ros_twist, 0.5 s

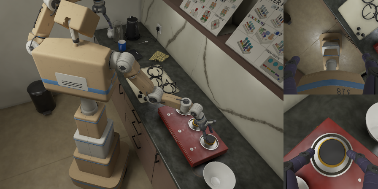R -43 -871 142, -12 -57 -82, -98 21 0, 66, tips 0 -41 146, 0 41 147. L 347 -14 598, 0 0 -100, 0 -100 0, 126, tips 0 75 146, 0 -74 147. Base. Camera -925 -585 1333, 68 14 -72, 23 -97 3

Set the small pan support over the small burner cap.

right_twist: {linear: {x: 0.165, y: 0.108, z: 0.060}, angular: {x: 0.01, y: 0.00, z: 0.18}}
right_gripper: {position: 0.051}
right_thumb: {thumb_x: 0.000, thumb_y: 0.005, thumb_z: 0.000}
right_index: {index_x: 0.000, index_y: -0.006, index_z: 0.000}
left_twist: {linear: {x: 0.001, y: 0.000, z: 0.000}, angular: {x: 0.00, y: 0.00, z: 0.00}}
left_gripper: {position: 0.126}
left_thumb: {thumb_x: 0.000, thumb_y: 0.000, thumb_z: 0.000}
left_index: {index_x: 0.000, index_y: 0.000, index_z: 0.000}
cmd_vel: {linear: {x: 0.000, y: 0.000}, angular: {z: 0.000}}
